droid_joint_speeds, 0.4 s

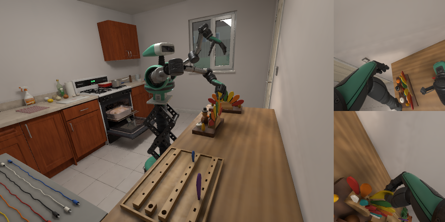R joints 118 46 -118 111 56 -94 69, 506 -278 1094, -10 -52 -85, 96 -28 6, 0, tips 15 38 124, 24 53 126, 6 55 125, -10 42 56, -22 42 51. L joints 115 3 -57 66 62 -112 54, 490 -41 1394, 0 0 -100, -100 0 0, 96, tips 15 12 123, 21 -106 124, 4 -106 125, -13 -107 122, -28 -104 102. Torso joints 330. Base. Camera 423 -1414 1402, -25 91 -33, 97 24 -8

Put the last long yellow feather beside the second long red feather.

[0.00, 0.02, -0.01, 0.01, -0.01, 0.01, 0.00, 1.00, 0.000, 0.000, 0.000, 0.000, 0.000, 0.000, 0.000, 0.000, 0.000, 0.000, 0.000, 0.000, 0.000, 0.000, 0.000, 0.00, -0.01, 0.00, -0.01, 0.00, 0.00, 0.00, 0.00, 0.000, 0.000, 0.000, 0.000, 0.000, 0.000, 0.000, 0.000, 0.000, 0.000, 0.000, 0.000, 0.000, 0.000, 0.000, 0.000, 0.000, 0.000, 0.000]
